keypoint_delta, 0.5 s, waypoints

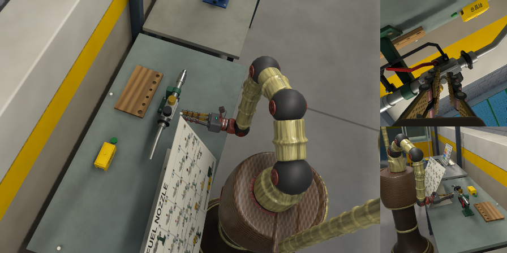R 106 1398 770, -98 0 19, -17 -42 -89, 13. Base. Camera 1556, 8 89 45, 100 -9 0

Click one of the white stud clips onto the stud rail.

R477530463510496523506504534 B500500500
